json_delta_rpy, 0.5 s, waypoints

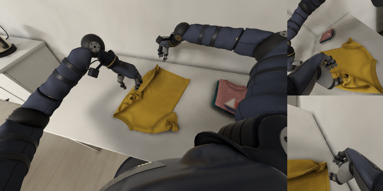R 630 -362 114, 0 0 -100, 100 -3 0, 34, tips 15 22 124, 21 71 125, 4 71 125, -13 71 122, -28 74 109. L 445 -90 142, 0 -1 -100, 39 92 -1, 37, tips 15 -21 124, 21 -73 125, 4 -73 125, -13 -74 121, -28 -76 109. Base. Head -22 54. Camera 118 -27 533, 54 -22 -81, -37 -93 0

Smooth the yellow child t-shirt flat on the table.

{"right": {"position": {"x": 22.4, "y": 13.8, "z": -15.2}, "rotation": {"roll": -0.2, "pitch": 0.0, "yaw": 33.0}, "thumb": {"thumb_x": -0.1, "thumb_y": 0.1, "thumb_z": 0.0}, "index": {"index_x": -0.1, "index_y": -0.2, "index_z": -0.3}, "middle": {"middle_x": 0.0, "middle_y": -0.1, "middle_z": 0.0}, "ring": {"ring_x": 0.0, "ring_y": 0.1, "ring_z": 0.0}, "little": {"little_x": 0.1, "little_y": -0.6, "little_z": 0.0}}, "left": {"position": {"x": 1.8, "y": 5.8, "z": -33.0}, "rotation": {"roll": 0.2, "pitch": -0.1, "yaw": -27.6}, "thumb": {"thumb_x": 0.1, "thumb_y": 0.3, "thumb_z": 0.0}, "index": {"index_x": 0.0, "index_y": 0.2, "index_z": 0.0}, "middle": {"middle_x": 0.0, "middle_y": 0.1, "middle_z": 0.0}, "ring": {"ring_x": 0.0, "ring_y": 0.1, "ring_z": 0.0}, "little": {"little_x": 0.1, "little_y": -0.3, "little_z": 0.0}}, "head": {"pan": 0.1, "tilt": 0.0}}
